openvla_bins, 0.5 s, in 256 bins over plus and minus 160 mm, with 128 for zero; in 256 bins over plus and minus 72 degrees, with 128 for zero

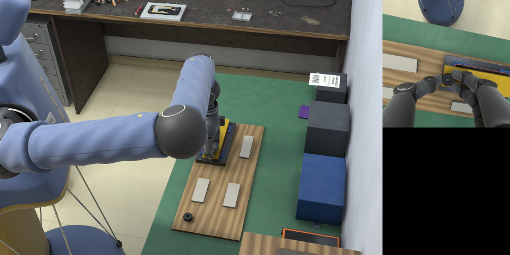R 67 78 1763, 6 73 68, 12 -68 72, 17, tips 0 -20 176, 15 20 178, -15 19 178. Camera 2140, -5 -74 -68

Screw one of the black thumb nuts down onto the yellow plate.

126 127 129 133 193 189 4 128 128 128 128 128 128 128 128 128
